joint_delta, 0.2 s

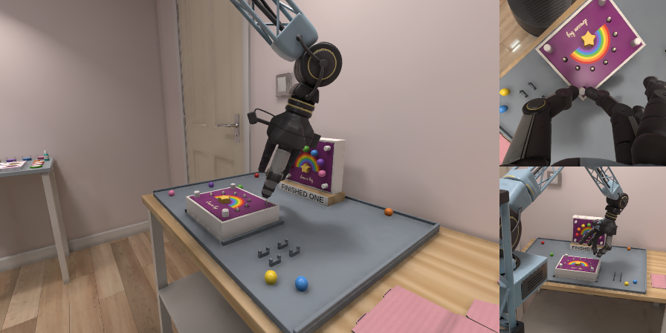R joints 2 60 -12 77 22 64 -81, 778 -71 113, -27 21 -94, 54 84 3, 10, tips 0 -19 176, 30 110 168, 0 14 179, -30 110 168. Torso joints 612. Camera 521 -548 280, 39 90 -22, 92 -40 -1

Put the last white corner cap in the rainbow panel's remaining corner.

R494505511490460507441490t500503499i500500500m500495498r500500500
